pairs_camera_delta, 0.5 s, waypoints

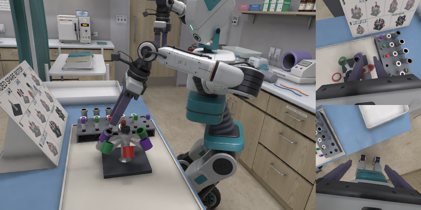R 12 -251 1190, -6 93 37, 26 -34 90, 128. L -150 44 802, -48 80 35, -14 -46 88, 40. Base. Camera 486, 6 -93 -37

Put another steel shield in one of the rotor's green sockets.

R: position x=+0 y=+0 z=+0 | L: position x=-4 y=-57 z=+122 rotation rx=+4.6 ry=-24.7 rz=-21.3
